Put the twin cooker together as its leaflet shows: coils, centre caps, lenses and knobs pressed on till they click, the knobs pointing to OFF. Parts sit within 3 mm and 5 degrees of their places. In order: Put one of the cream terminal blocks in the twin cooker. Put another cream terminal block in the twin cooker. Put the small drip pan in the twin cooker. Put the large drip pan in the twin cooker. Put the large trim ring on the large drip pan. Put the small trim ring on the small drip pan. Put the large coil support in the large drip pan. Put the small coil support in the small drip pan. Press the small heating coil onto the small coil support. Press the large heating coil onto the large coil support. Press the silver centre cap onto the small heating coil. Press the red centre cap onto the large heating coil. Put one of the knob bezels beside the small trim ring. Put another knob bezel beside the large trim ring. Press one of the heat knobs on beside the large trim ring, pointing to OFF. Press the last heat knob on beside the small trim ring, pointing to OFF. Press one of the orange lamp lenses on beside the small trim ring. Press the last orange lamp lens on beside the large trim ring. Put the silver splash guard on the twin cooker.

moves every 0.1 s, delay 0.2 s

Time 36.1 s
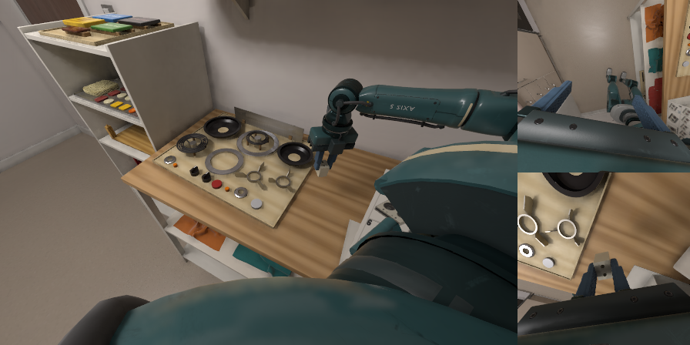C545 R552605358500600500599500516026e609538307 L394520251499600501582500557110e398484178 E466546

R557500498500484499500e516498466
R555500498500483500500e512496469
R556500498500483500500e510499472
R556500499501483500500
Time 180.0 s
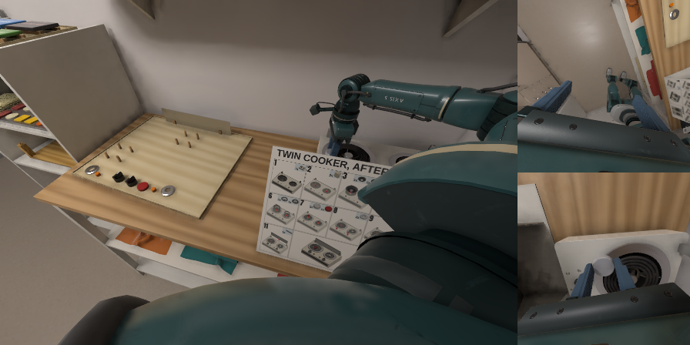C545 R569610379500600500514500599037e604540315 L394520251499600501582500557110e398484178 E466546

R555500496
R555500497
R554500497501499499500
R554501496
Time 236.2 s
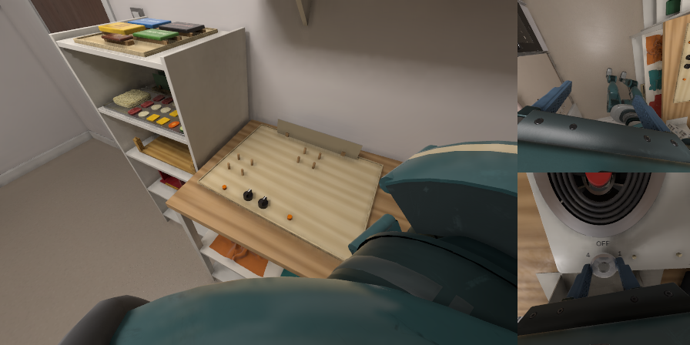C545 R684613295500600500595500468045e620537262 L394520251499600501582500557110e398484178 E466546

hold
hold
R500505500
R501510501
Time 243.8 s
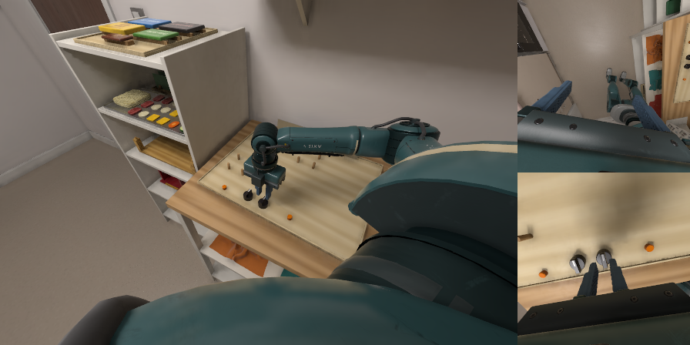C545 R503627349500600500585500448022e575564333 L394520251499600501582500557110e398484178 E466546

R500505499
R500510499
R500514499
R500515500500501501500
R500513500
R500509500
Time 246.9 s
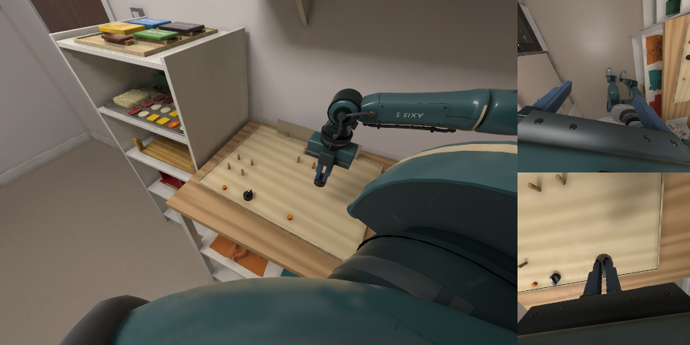C545 R549606347500600500586500449009e610529304 L394520251499600501582500557110e398484178 E466546

R552500488500499500500
R553500487
R552500485
R551500484
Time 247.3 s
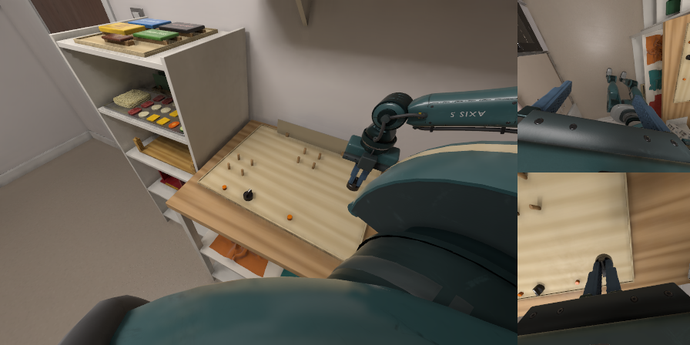C545 R572606343500600500586501449009e615518287 L394520251499600501582500557110e398484178 E466546

R551500482500499499500
R550500481e501491468
R550500479e500494469
R551500478e500498470
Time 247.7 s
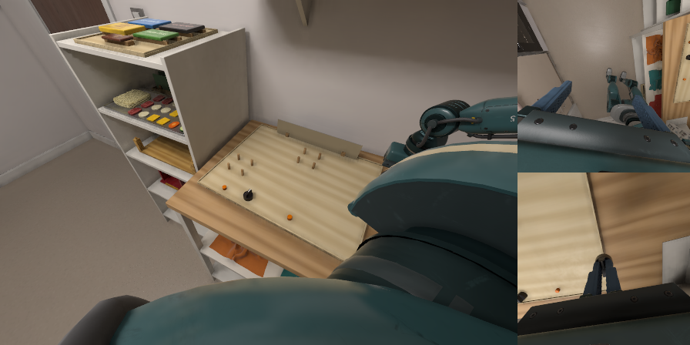C545 R594606335500600500587500450009e615511273 L394520251499600501582500557110e398484178 E466546

R549500479500499500500e499498475
R549500479e499500477
R550500478e500504479
R549500478e501507481
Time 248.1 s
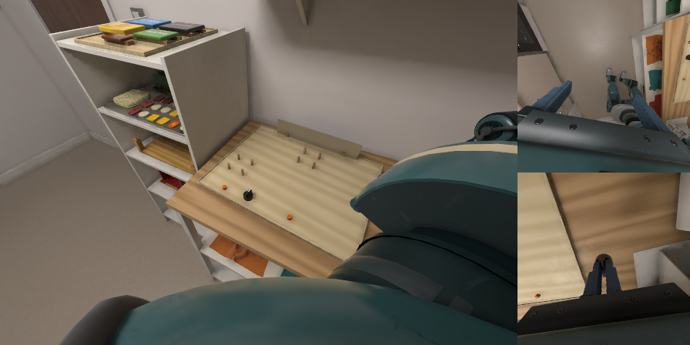C545 R616606326500600500587500451009e615510262 L394520251499600501582500557110e398484178 E466546

R549500479500499499500e501509485
R549501479
R550500478
R550500478
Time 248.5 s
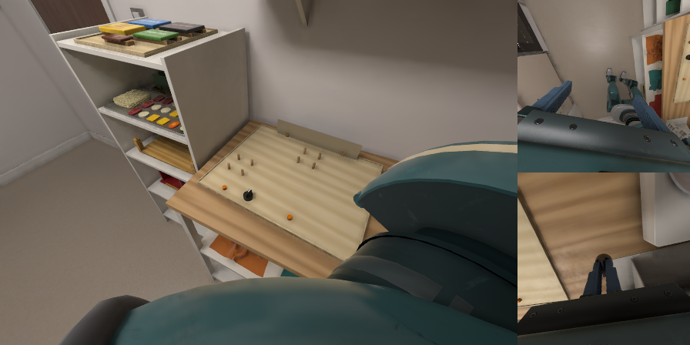C545 R637606316500600500587500451009e615514255 L394520251499600501582500557110e398484178 E466546

R549500479
R549500479500499499500
R550500479e506521504
R549500479e507525508
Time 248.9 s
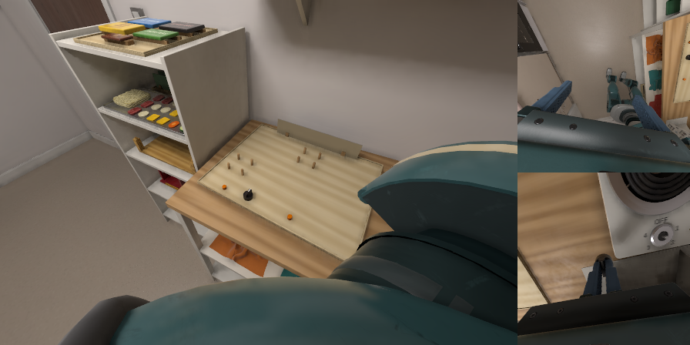C545 R659606307500600500587500452009e617520253 L394520251499600501582500557110e398484178 E466546

R545500480
R537501484
R525503490
R512506495
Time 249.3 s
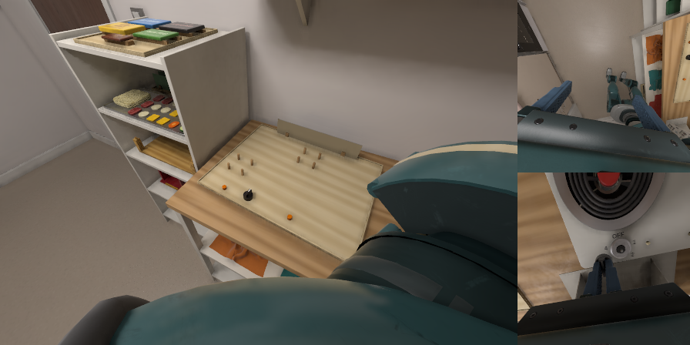C545 R679606298500600501588500452009e619531258 L394520251499600501582500557110e398484178 E466546

R505504498
hold
R500500500500499500500
hold
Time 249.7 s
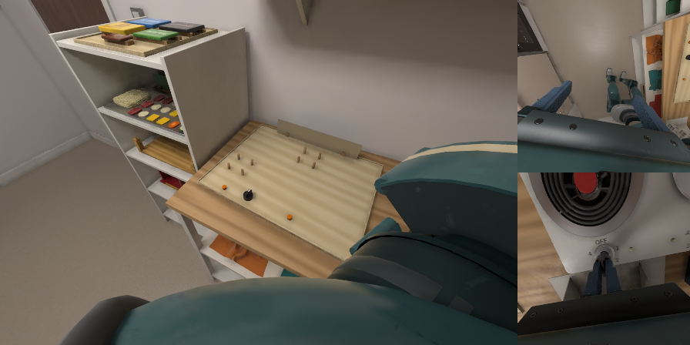C545 R684608295501600500588500452009e620533261 L394520251499600501582500557110e398484178 E466546

hold
hold
hold
R500505500500501500500
R500510501500502500500
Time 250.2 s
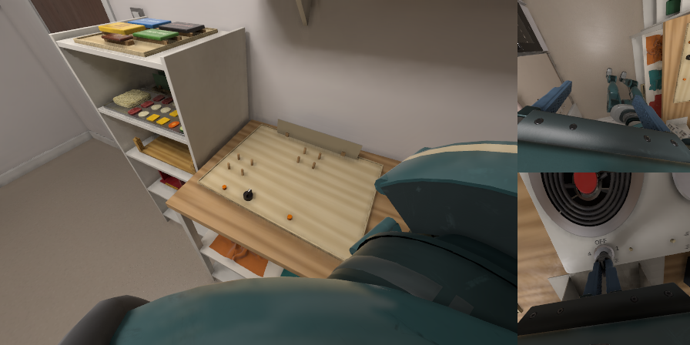C545 R684608296500600500588500453009e620534261 L394520251499600501582500557110e398484178 E466546

R500508501
hold
hold
hold
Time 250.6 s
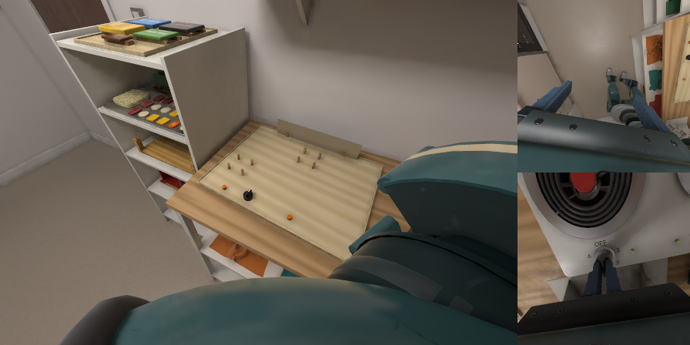C545 R684611296500600500587500451009e620535261 L394520251499600501582500557110e398484178 E466546

R500501500
R500504499
R500505499
R500505500
R500505500
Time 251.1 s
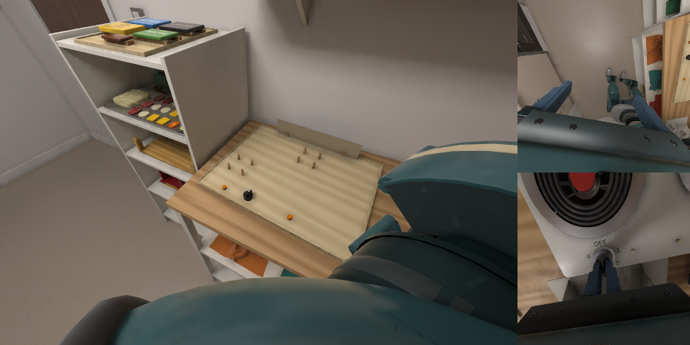C545 R684612295500600500587500451009e620536261 L394520251499600501582500557110e398484178 E466546

R500506500
R500506500
R500506500
R500505500
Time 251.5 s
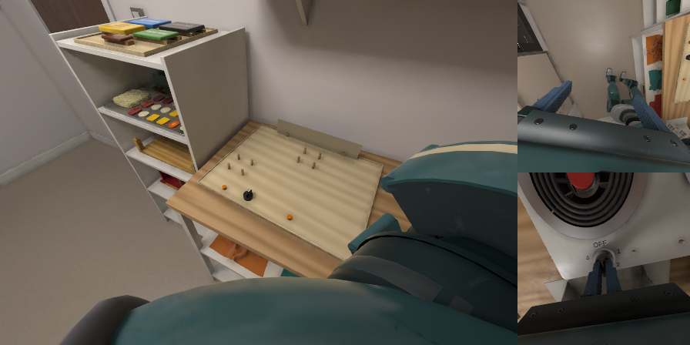C545 R684614295500600500587500451009e620537262 L394520251499600501582500557110e398484178 E466546

R500505500
R500506500
R500508500
R500500500
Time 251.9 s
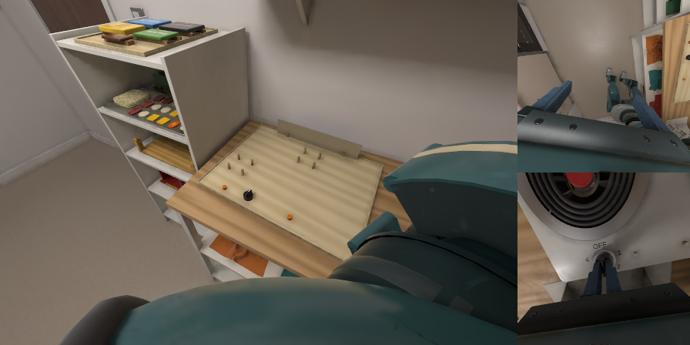C545 R684616295500600500587500451009e620539263 L394520251499600501582500557110e398484178 E466546

hold
hold
hold
hold
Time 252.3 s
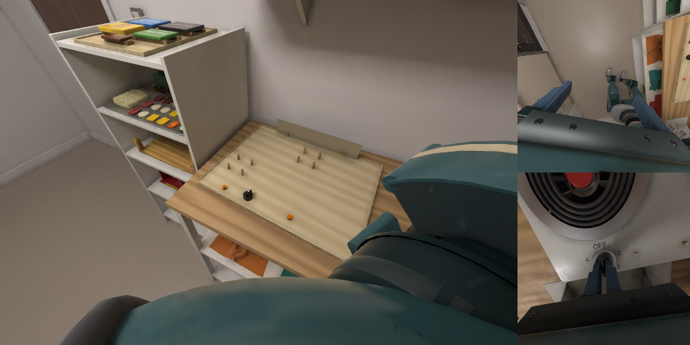C545 R684616295500600500587500452009e620538262 L394520251499600501582500557110e398484178 E466546

hold
R500500499
R500499499
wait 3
R500499499500500500514
R500499499500500500510
hold
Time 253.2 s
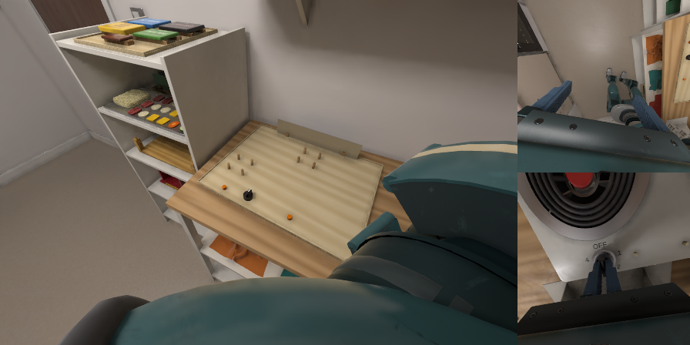C545 R684616295500600500587500451014e620538262 L394520251499600501582500557110e398484178 E466546

hold
R500496501
R500487501
R492483504
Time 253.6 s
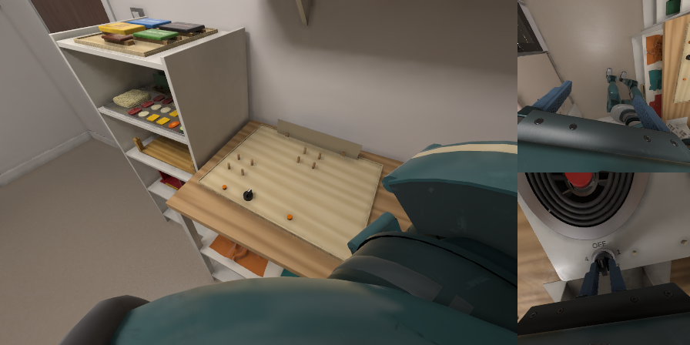C545 R684614295500600500587500452019e620538262 L394520251499600501582500557110e398484178 E466546

R478485512
R465490519
R456495524
R451499526500501501500
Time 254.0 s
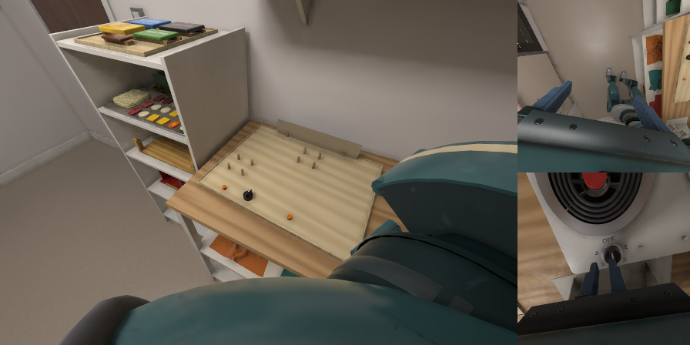C545 R675609300501600500587499452019e619528257 L394520251499600501582500557110e398484178 E466546

R451500526e496483497
R450500527501501501503e497486500
R450500527e497485505
R450500526e498487510
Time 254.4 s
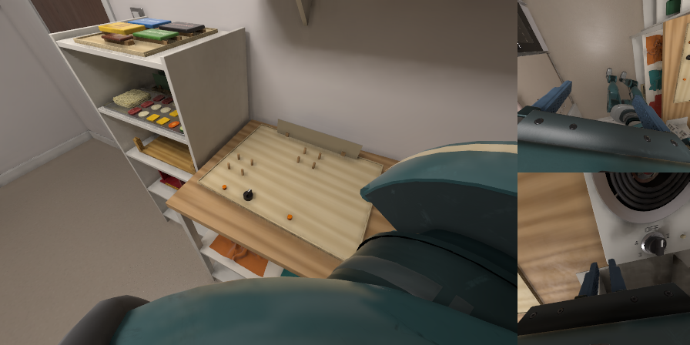C545 R652608313501600501587500450022e617520256 L394520251499600501582500557110e398484178 E466546

R449500525e498489513
R449500524e498490515
R448500523500501501500e499492517
R448500521e499494518
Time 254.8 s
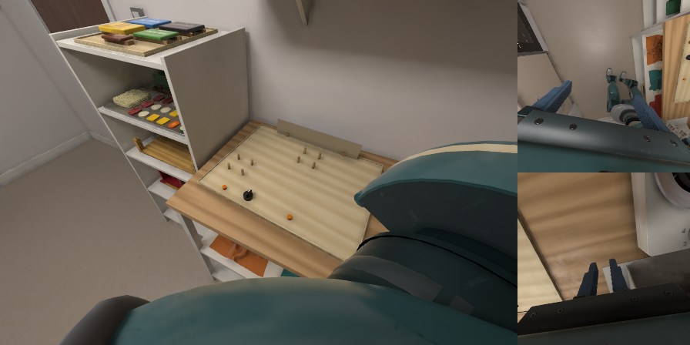C545 R630608324500600501587500450022e616514261 L394520251499600501582500557110e398484178 E466546

R448500519e499496520
R446500518e499498522
R446500518500501500500e499500524
R447500516e499504525
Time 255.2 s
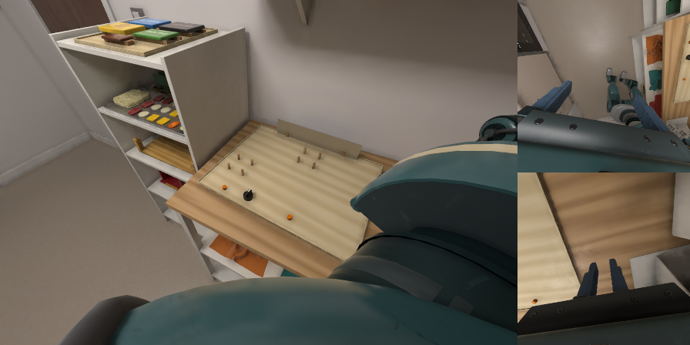C545 R610608331500600501586500450022e615512269 L394520251499600501582500557110e398484178 E466546

R445500514
R445500513
R446500512500501501500
R445500511
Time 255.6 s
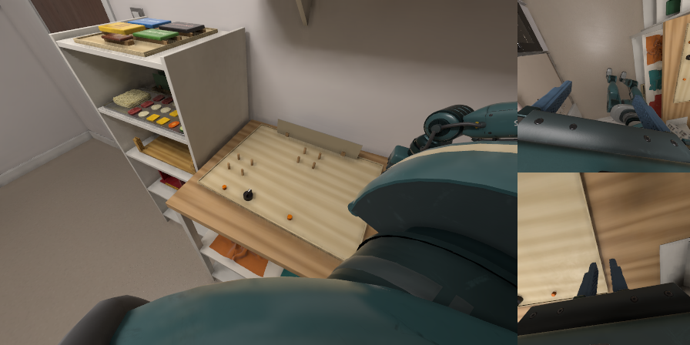C545 R583608339500600501586500449022e615514281 L394520251499600501582500557110e398484178 E466546

R445500511
R444500511
R445500510500501500500
R445500510
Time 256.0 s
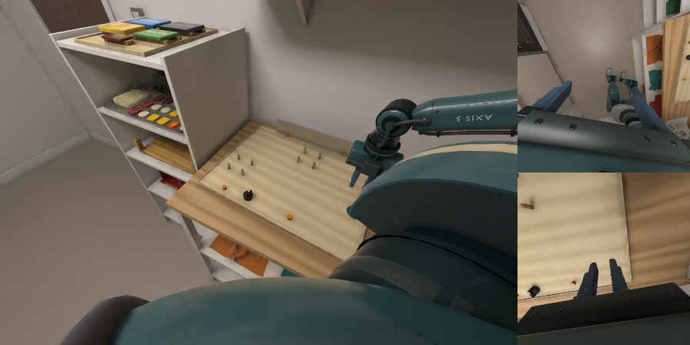C545 R559608343500600501586500448022e613522296 L394520251499600501582500557110e398484178 E466546

R445500511
R445500511
R445500510
R445500511500501500500e462537538
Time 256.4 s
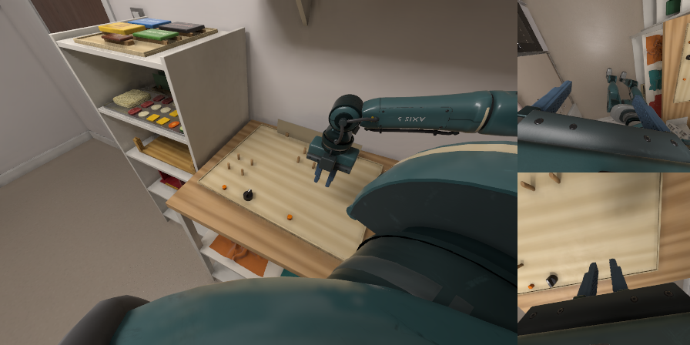C545 R539608347500600501585500448022e604539314 L394520251499600501582500557110e398484178 E466546

R445500511e457532535
R444500511e453527532
R445501510
R446506510
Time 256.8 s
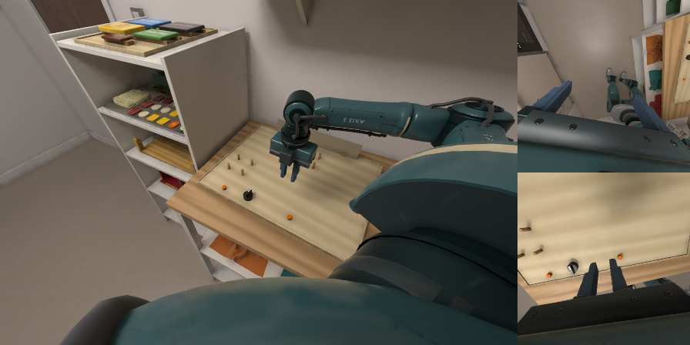C545 R515608352500600500585500447022e586554330 L394520251499600501582500557110e398484178 E466546

R450516509
R459526508500501501500
R473535505
R488535502
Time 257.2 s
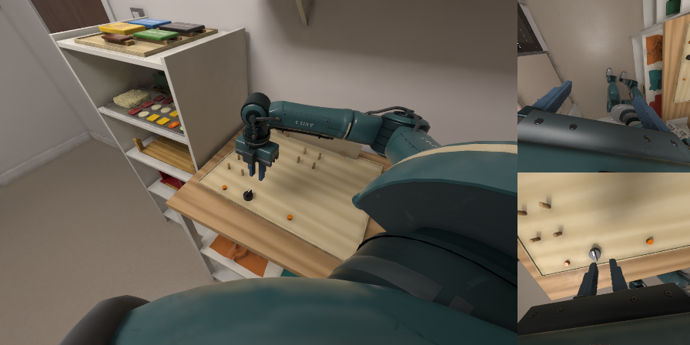C545 R493615356500600500584500446022e566562337 L394520251499600501582500557110e398484178 E466546

R496527501
R500516501
R500507500
hold
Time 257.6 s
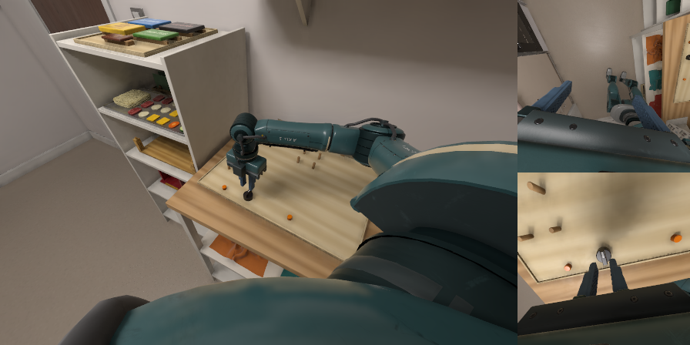C545 R490626357500600500584500446022e562567337 L394520251499600501582500557110e398484178 E466546

hold
hold
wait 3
R501505501500499499500
R501511501
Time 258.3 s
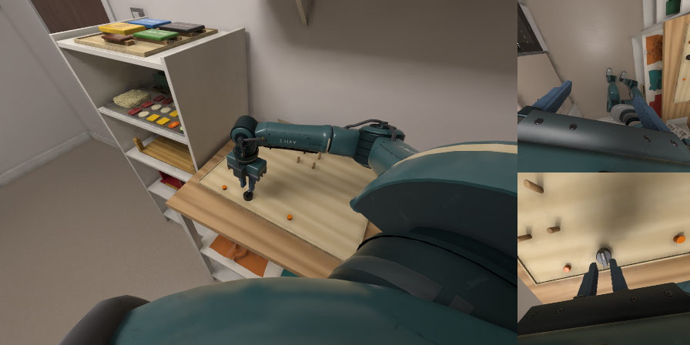C545 R490627357500600500584501446022e562567336 L394520251499600501582500557110e398484178 E466546

R500515500500499500500
R500516500
R500514500
R500511500
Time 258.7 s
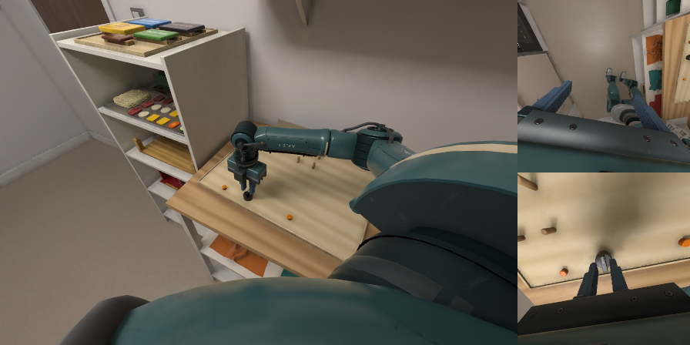C545 R490632357500600500585500447022e561569336 L394520251499600501582500557110e398484178 E466546

hold
hold
R500500500500500500478
hold
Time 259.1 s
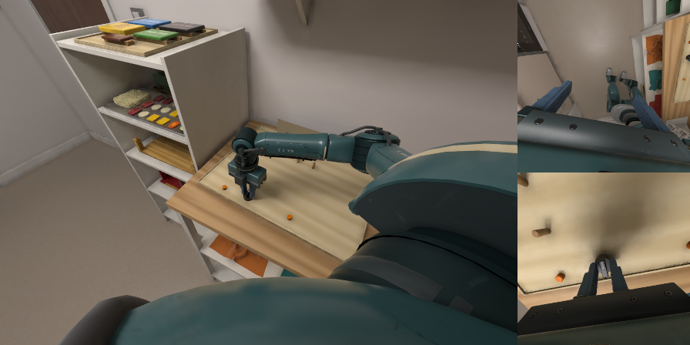C545 R490635357500600500585500447022e561570335 L394520251499600501582500557110e398484178 E466546

hold
hold
hold
hold
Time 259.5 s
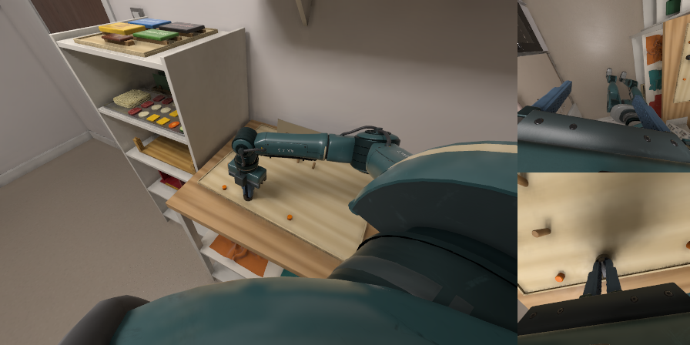C545 R490635357500600500585500447009e561570335 L394520251499600501582500557110e398484178 E466546

hold
hold
R499500501
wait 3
R500494500
R500486500
